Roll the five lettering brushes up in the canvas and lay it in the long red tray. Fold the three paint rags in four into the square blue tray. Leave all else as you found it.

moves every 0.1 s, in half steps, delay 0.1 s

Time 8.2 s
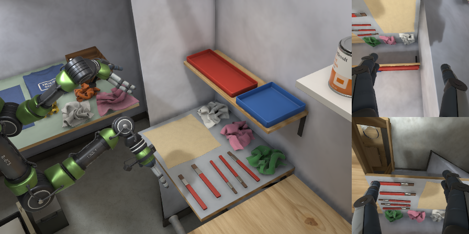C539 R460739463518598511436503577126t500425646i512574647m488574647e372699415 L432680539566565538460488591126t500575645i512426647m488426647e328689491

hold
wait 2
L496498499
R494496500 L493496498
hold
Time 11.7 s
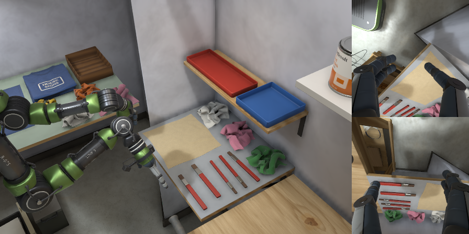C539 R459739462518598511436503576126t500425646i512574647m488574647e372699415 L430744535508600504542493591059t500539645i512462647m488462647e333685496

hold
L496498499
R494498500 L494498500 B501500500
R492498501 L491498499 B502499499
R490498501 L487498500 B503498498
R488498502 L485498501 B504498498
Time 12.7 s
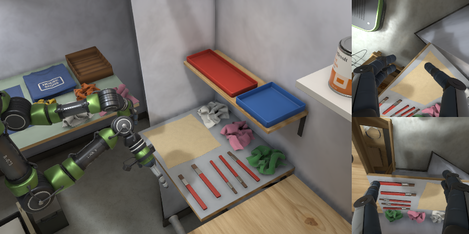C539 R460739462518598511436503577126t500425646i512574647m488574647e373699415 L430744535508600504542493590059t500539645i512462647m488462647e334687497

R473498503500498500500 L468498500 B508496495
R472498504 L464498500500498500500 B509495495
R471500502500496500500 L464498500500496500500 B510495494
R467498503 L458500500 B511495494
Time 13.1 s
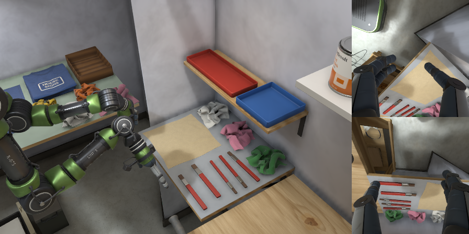C539 R460739462518598511436503577126t500425646i512574647m488574647e375700414 L430744535508600504542493590059t500539645i512462647m488462647e334690497

R465500504500496500500 L458500502500496500500 B512495494
R463498504500496500500 L454500501 B513494494
R460498506500496500500 L452498502500496500500 B513494493
R459498504500496500500 L449500501 B513494493
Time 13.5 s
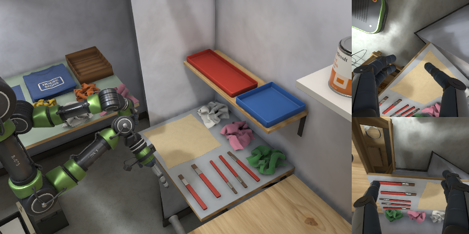C539 R460739463518598511436503577126t500425646i512574647m488574647e377700412 L431745535508600504542493590059t500539645i512462647m488462647e334692498

R457498504 L448498501500496500500 B514493492
R455498505500496500500 L445498500500496500500 B515492492
R455500505500496500500 L445498500500496500500 B515493492
R455500505500496500500 L445500500500496500500 B515493492
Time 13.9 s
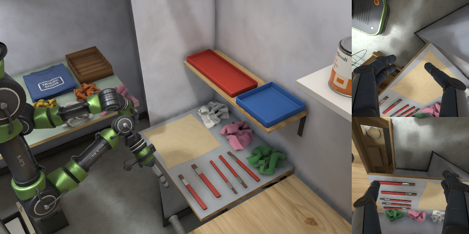C539 R461739463518598510436504577126t500425646i512574647m488574647e379699410 L431744535508600504542493590059t500539645i512462647m488462647e334695499

R453500506500496500500 L441500502500496500500 B516493492
R451498506500496500500 L439500502500496500500 B516492491
R451498506500494500500 L441498502500496500500 B516492491
R451498505 L441498502500496500500 B516492491
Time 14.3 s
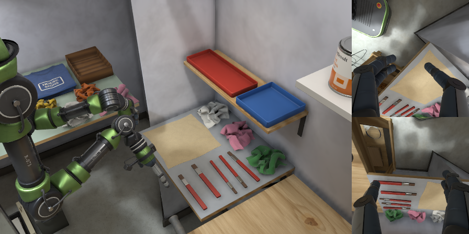C539 R461739463518598510436504577126t500425646i512574647m488574647e382699407 L431744535508600504543493590059t500539645i512462647m488462647e334697500

R453498504501496502500 L441498500501494502500 B517492492
R451500505501496502500 L439500500 B517492492
R451500506500496500500 L441500502500494500500 B516492491
R451500506500496500500 L441500502500496500500 B516493491
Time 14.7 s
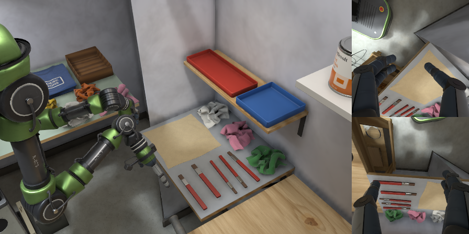C539 R461739463518598510436503577126t500425646i512574647m488574647e387698404 L431744535508600504542493590059t500539645i512462647m488462647e335699501

R451500505500494500500 L441498500500496500500 B516493491
R453498506 L441498500500496500500 B516493492
R453498506500496500500 L443498501500496500500 B515492492
R455498505500496500500 L444500503500496500500 B515492492
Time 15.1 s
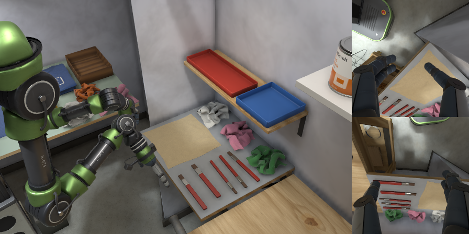C539 R461739463518598510436504577126t500425646i512574647m488574647e391698400 L431744536508600504542493590059t500539645i512462647m488462647e335700502

R457498504 L446500502500496500500 B515493492
R459500504501496502500 L448500501500496500500 B514494492
R459500504501496502500 L449498501500496500500 B513494493
R460500506 L449498501500496500500 B513494493
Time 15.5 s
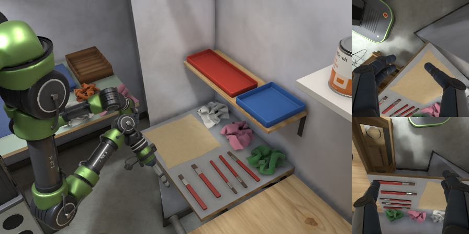C539 R461739463518598510436503577126t500425646i512574647m488574647e396697397 L431744536508600504542493590059t500539645i512462647m488462647e335699502

R461498503500496500500 L453498499500496500500 B513494494
R463500502500496500500 L456500501 B512494494
R467500503 L460500499501496502500 B511494494
R469500502500496500500 L462498501 B510495494
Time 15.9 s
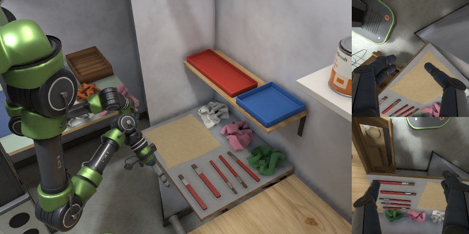C539 R461739464518598510436504577126t500425646i512574647m488574647e402696395 L431744536508600504542493590059t500539645i512462647m488462647e335699503

R471498502 L464498500 B509496495
R472498504 L466498501500498500500 B508496496
R473498503500498500500 L468500500 B508496496
R477498502 L472500499500498500500 B507497496
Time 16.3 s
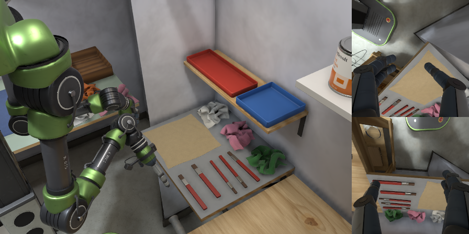C539 R461739464518598510436504577126t500425646i512574647m488574647e406696393 L431744536507600504542493590059t500539645i512462647m488462647e335698503

R481500500 L478500499500498500500 B506498497
R484500502500498500500 L481498500 B504498498
R485500501 L483498500 B504498498
R490498501 L487498498
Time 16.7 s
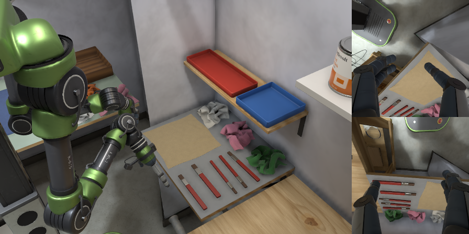C539 R461739464518598510436504577126t500425646i512574647m488574647e408696392 L431744536507600504542493590059t500539645i512462647m488462647e335698503

R492498501 L489498500 B502499499
L494500500
R496498499
hold
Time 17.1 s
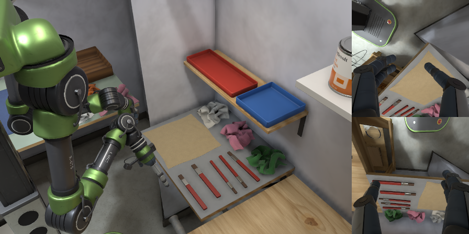C539 R460739464518598510436504577126t500425646i512574647m488574647e409696392 L431744536507600504542493590059t500539645i512462647m488462647e334697503

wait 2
L494498500 B501499499
L487498500 B503498498
R500500500 L482498502500498500500 B505497497
L477500502 B507496496
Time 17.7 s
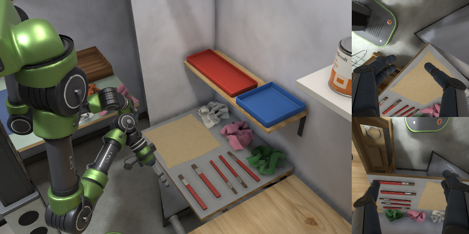C539 R461739463518598510436504577126t500425646i512574647m488574647e410696391 L430744536507600504543493590059t500539645i512462647m488462647e334697503

L473500503 B509495496
L467500503500498500500 B510494495
L461500503500496500500 B511493494
L455500503 B512492493
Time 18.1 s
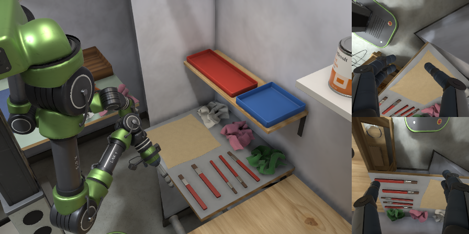C539 R466739463518598510437504578126t500425646i512574647m488574647e414696391 L432744536508600504543493590059t500539645i512462647m488462647e335696502

L450500503500496500500 B513492493
L449500505500496500500 B513491492
L447500506500496500500 B514491492
L444500505500496500500 B514491492
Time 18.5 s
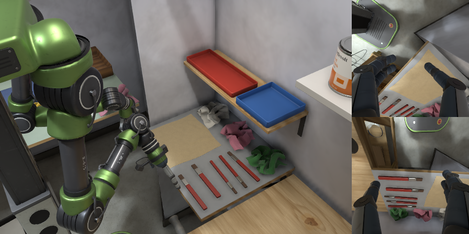C539 R473739461518598509439504579126t500425646i512574647m488574647e419696390 L432744536508600504543493590059t500539645i512462647m488462647e336694501

L446498504500496500500 B514491492
L444500505500496500500 B514491492
L446498504500496500500 B514492492
L449500505 B513492493
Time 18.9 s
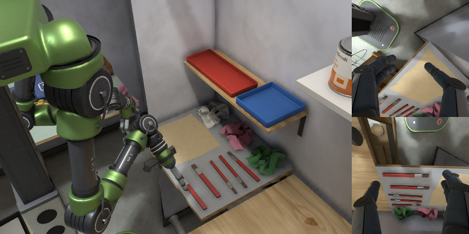C539 R480739459519598509441504581126t500425646i512574647m488574647e424696390 L432744536508600504543493590059t500539645i512462647m488462647e336690499

L453500506500496500500 B512492493
L455500505 B511493494
L460500501 B510494495
L465498502500498500500 B508495496
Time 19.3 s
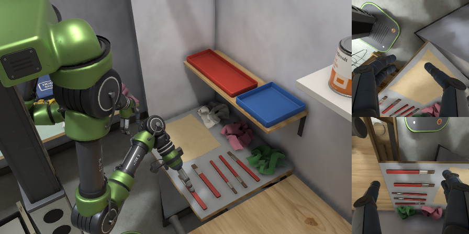C539 R486739457519598509442504582126t500425646i512574647m488574647e429696389 L432744536508600504543493590059t500539645i512462647m488462647e337687496

L471500502 B506496496
L477500502500498500500 B505497497
L484500502
B502499499
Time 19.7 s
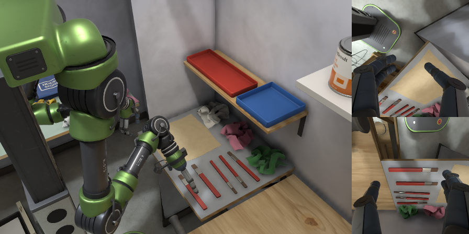C539 R489739456519598509443504582126t500425646i512574647m488574647e431696389 L431744536508600504543494590059t500539645i512462647m488462647e337684494

hold
hold
hold
R501504502498492501500t500507500i500493500m500493500
R503508503498482501500t500512500i500488500m500488500
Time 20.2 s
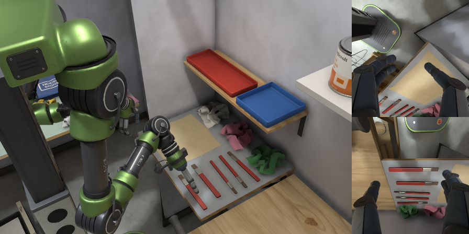C539 R489739456519598509443504582126t500425646i512573647m488573647e431696389 L431744536508600504543494590059t500539645i512462647m488462647e337684494

R506514504496470501500t500511500i500489500m500489500
R506518506494462502500t500511499i500490499m500490499
R506520506494458502500t500511500i500489500m500489500
R506520506494456502500t500511500i500489500m500489500
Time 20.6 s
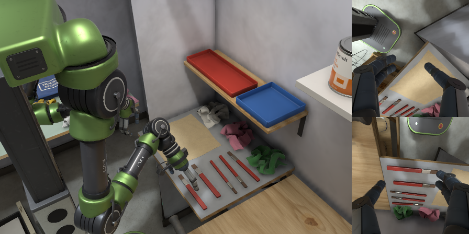C539 R489741457517598509431505572101t500440646i512558647m488558647e430695388 L431744536508600504543494590059t500539645i512462647m488462647e337684494

R506520506494456502500t500512500i500488500m500488500
R507520508494456502500t500511500i500489500m500489500
R507520508494454502500t500511500i500489500m500489500
R507520508494454502500t500511500i500488500m500488500
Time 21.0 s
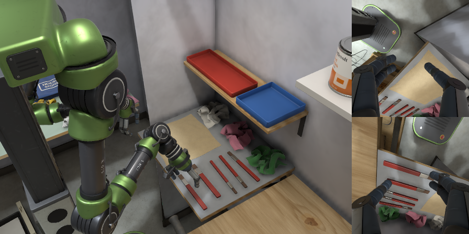C539 R490744458513599509415506553073t500454646i512544647m488544647e428694386 L431744536508600504543493590059t500539645i512462647m488462647e337684494

R507522508494454502500t500512500i500488500m500488500
R507522508494456502500t500512500i500488500m500488500
R509520507494456502500t500509498i500493499m500493499
R509520507494456502500t500503500i500497500m500497500
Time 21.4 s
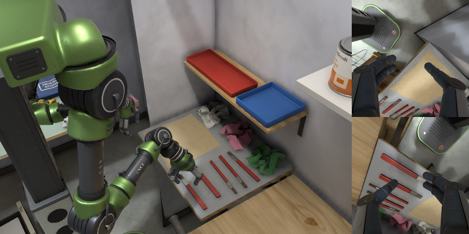C539 R492748460509599508405506529045t500469646i512531647m488531647e426694386 L431744536508600504543493590059t500539645i512462647m488462647e337684494

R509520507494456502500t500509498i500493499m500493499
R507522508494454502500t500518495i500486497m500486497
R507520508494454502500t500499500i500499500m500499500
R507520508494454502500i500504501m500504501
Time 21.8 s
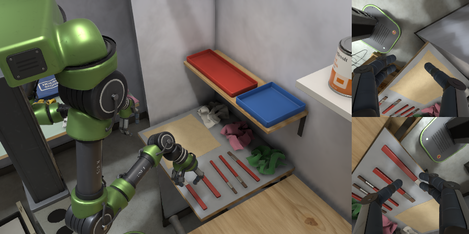C539 R493751461505600507400505504022t500482642i512521645m488521645e425694386 L431744536508600504543493590059t500539645i512462647m488462647e337684494

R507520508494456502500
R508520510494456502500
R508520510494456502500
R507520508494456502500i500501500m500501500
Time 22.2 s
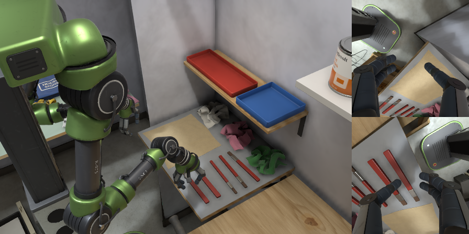C539 R494755463502600504403503476038t500472645i512527647m488527647e423694388 L431744536508600504543493590059t500539645i512462647m488462647e337684494

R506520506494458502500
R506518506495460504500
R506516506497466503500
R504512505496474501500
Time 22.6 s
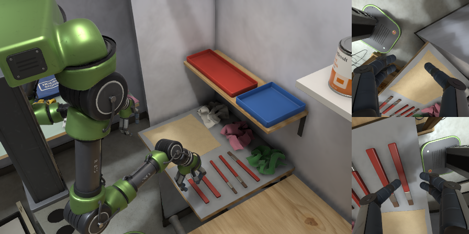C539 R495758464500600501410501457039t500471645i512528647m488528647e423695391 L431744536508600504543493590059t500539645i512462647m488462647e337684494

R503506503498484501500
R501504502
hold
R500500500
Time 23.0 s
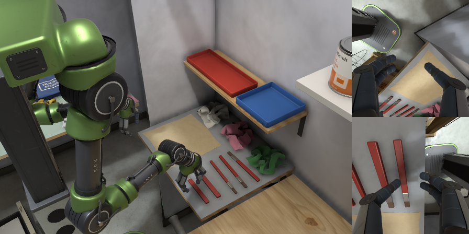C539 R496759464500600500414500449039t500471645i512528647m488528647e423695392 L431744536508600504543493590059t500539645i512462647m488462647e337684494

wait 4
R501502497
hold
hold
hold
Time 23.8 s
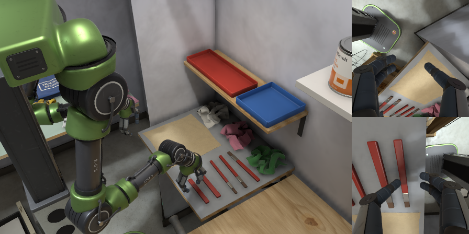C539 R496760464500600500414500449039t500471645i512528647m488528647e423695392 L431744536508600504543493590059t500539645i512462647m488462647e337684494

hold
R503502509
R507506521
R511510530
R511514532502498499500
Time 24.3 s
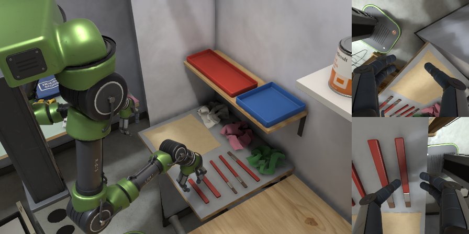C539 R497760466500600500414500449039t500471645i512528647m488528647e425696393 L431744536508600504543493590059t500539645i512462647m488462647e337684494

R509522526
R506526517
R503522508
hold
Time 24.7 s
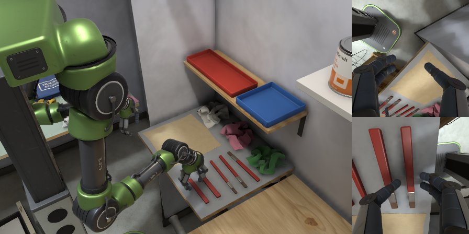C539 R498764470500600500414500448039t500471645i512528647m488528647e427697395 L431744536508600504543494590059t500539645i512462647m488462647e337684494

hold
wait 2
R500500500
R500502500
R500504500
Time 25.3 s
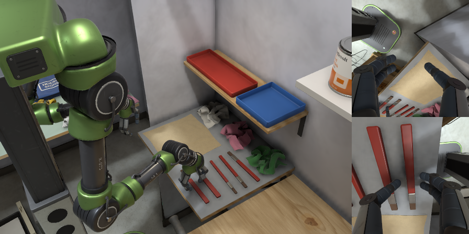C539 R498765470500600501415500448039t500471645i512528647m488528647e428697396 L431744536508600504543494590059t500539645i512462647m488462647e337684494

R500506500
R500506500
R499506498
R499506498
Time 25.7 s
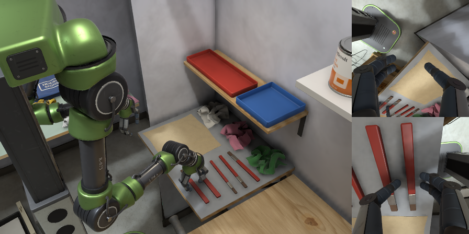C539 R498766470500600501415500448039t500471645i512528647m488528647e428697396 L431744536508600504543494590059t500539645i512462647m488462647e337684494

R499506498
R499506498
R500500500
hold
hold
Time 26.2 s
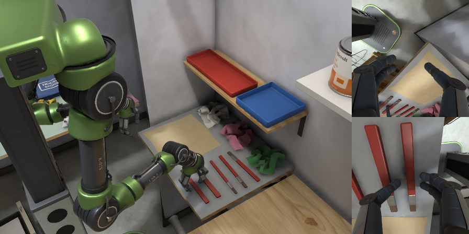C539 R498766470500600500415500448039t500471645i512527646m488527646e428697396 L431744536508600504543493590059t500539645i512462647m488462647e337684494

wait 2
R499500498
Rt500501500i500499500m500499500
Rt500504500i500495500m500495500
hold
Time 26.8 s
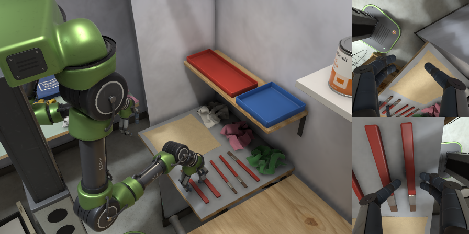C539 R498766470500600501415500448038t500472645i512527646m488527646e428697396 L431744536508600504543493590059t500539645i512462647m488462647e337684494

Rt500504500m500495500
Rt500504500i500496500m500495500
Ri500496500m500495500
Rt500504500i500496500m500495500
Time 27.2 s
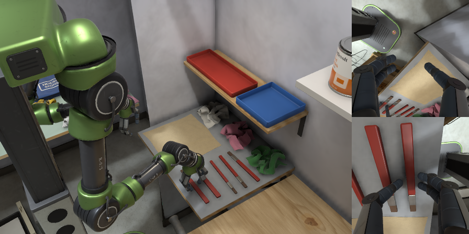C539 R498766470500600501415500448026t500478645i512522646m488520646e428697396 L431744536508600504543493590059t500539645i512462647m488462647e337684494

Rt500504500i500496500m500495500
Ri500496500m500495500
Rt500504500i500496500m500495500
Ri500496500m500495500
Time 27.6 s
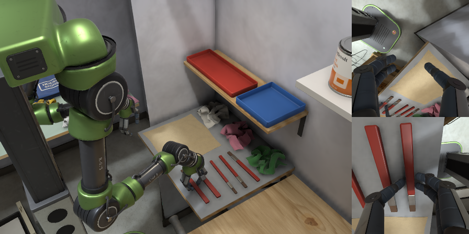C539 R498766470500600501415500448018t500481645i512518646m488515647e428697396 L431744536508600504543493590059t500539645i512462647m488462647e337684494

Rt500499500i500496500m500499500
Rt500498500i500498500m500501500
Rt500504499m500497499
Rt500509497i500497498m500494498
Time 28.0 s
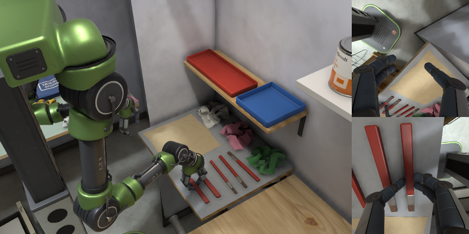C539 R498766470500600501415500448018t500480645i512515647m488515647e428697396 L431744536508600504543493590059t500539645i512462647m488462647e337684494

Rt500512496i500494497m500491497
Ri500493497
Rt500509497
Rm500491497
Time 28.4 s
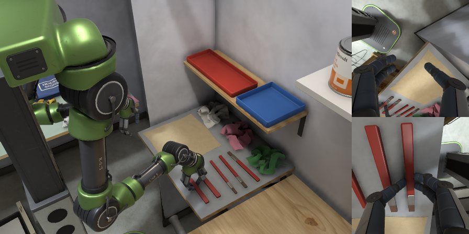C539 R498766470500600501415500448014t500484645i512515646m488514647e428697396 L431744536508600504543493590059t500539645i512462647m488462647e337684494

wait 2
R499484503
R497466510498502501500
R494450525
R490446544
R484460563
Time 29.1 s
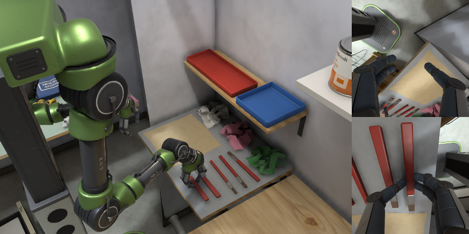C539 R497761472500600500414500449014t500483645i512515646m488514647e429697396 L431744536508600504543493590059t500539645i512462647m488462647e337684494

R480476577
R477490584
R476498589500498500500
R476500589
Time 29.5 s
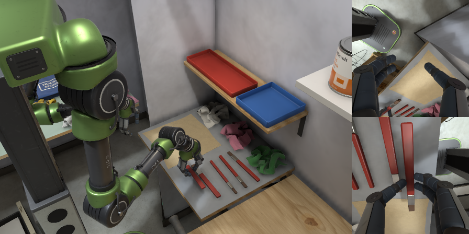C539 R494757486500600500414500449014t500483645i512515646m488514647e436699402 L431744536508600504543493590059t500539645i512462647m488462647e337684494

R475500587
R475498587
R475498587
R475498587
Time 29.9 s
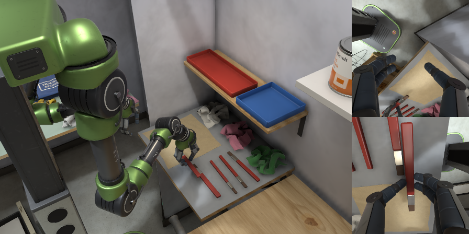C539 R490757500500600499415500448014t500483645i512515646m488514647e442700412 L431744536508600504543494590059t500539645i512462647m488462647e337684494

R475498587
R475498587500498500500
R475498587
R477498586
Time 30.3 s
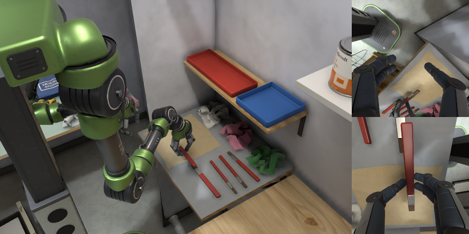C539 R487757513500600499415500448014t500483645i512515646m488514647e446699423 L431744536508600504543494590059t500539645i512462647m488462647e337684494

R477500586
R477500586
R477502584
R478514576502498499500
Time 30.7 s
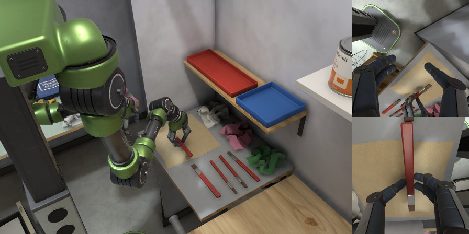C539 R483757527500600499415499447014t500483645i512515646m488514647e448697436 L431744536508600504543494590059t500539645i512462647m488462647e337684494

R482526564
R485536543
R492536526
R495526510
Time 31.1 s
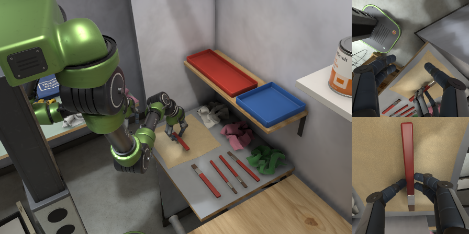C539 R480761537500600499415500447014t500483645i512515646m488514647e449694444 L431744536508600503543494590059t500539645i512462647m488462647e337684494

hold
hold
hold
hold
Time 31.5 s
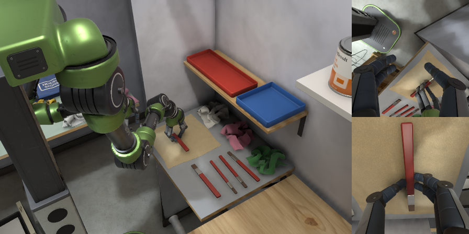C539 R480764538500600500415500447014t500483645i512515646m488514647e449694445 L431744536508600503543494590059t500539645i512462647m488462647e337684494

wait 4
R499500496
R499504496501498502500
R499506496
R501506496
R501504496
hold
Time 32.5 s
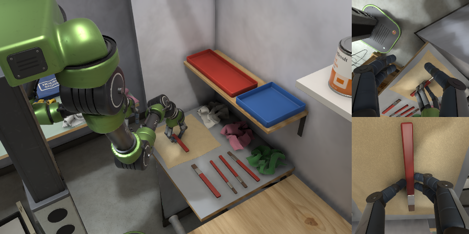C539 R480765538499600500416499446014t500483645i512515646m488514647e449694445 L431744536508600503543494590059t500539645i512462647m488462647e337684494

hold
hold
Rt500506498i500494498m500493497
Rt500502499i500498499m500498499
Rt500499500i500501500m500501500
